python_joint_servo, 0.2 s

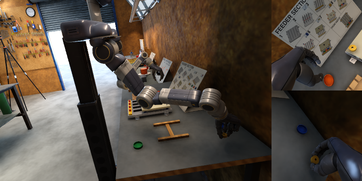R joints 10 36 37 64 13 -79 -69, 557 -379 55, 0 0 -100, 92 39 0, 18, tips 14 28 125, 25 61 126, 6 62 125, -10 41 57, -22 41 52. L joints 52 13 -12 109 34 -98 -47, 404 348 143, 0 0 -100, -94 34 1, 27, tips 15 -26 124, 24 -68 126, 6 -68 125, -10 -41 66, -21 -39 59. Torso joints 715. Base. Camera 189 -947 519, 1 94 -33, 99 -5 -14
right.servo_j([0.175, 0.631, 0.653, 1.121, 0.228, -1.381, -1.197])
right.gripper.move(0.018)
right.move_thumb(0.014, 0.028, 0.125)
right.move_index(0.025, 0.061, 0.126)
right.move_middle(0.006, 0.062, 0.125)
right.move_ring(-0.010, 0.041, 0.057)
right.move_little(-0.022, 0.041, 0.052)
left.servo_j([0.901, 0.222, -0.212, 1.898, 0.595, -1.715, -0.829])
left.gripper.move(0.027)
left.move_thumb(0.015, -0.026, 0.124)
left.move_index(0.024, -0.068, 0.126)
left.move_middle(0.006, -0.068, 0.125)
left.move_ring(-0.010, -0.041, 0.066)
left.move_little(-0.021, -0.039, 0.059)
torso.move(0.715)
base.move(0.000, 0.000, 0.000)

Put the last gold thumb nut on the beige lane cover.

right.servo_j([0.075, 0.533, 0.634, 1.299, 0.291, -1.491, -1.190])
right.gripper.move(0.004)
right.move_thumb(0.016, 0.041, 0.122)
right.move_index(0.023, 0.053, 0.124)
right.move_middle(0.006, 0.059, 0.124)
right.move_little(-0.022, 0.042, 0.050)
left.servo_j([0.901, 0.222, -0.212, 1.897, 0.595, -1.714, -0.828])
left.move_ring(-0.010, -0.040, 0.066)
